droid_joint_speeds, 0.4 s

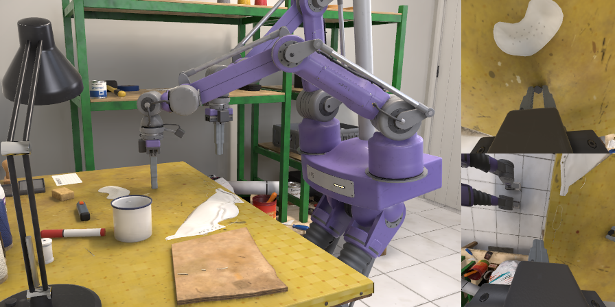R joints 0 0 126 0 81 -92, 323 -177 93, 0 0 -100, 100 3 0, 0. L joints -29 53 107 -4 83 16, 547 -150 19, 0 0 -100, -23 -97 0, 18. Torso joints 275. Camera 860 1038 384, -42 -88 -22, -90 43 0

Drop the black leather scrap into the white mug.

[0.00, 0.00, 0.00, 0.00, 0.00, 0.00, 0.99, 0.15, -0.26, -0.25, -0.03, -0.07, -0.05, 1.00, 0.000]
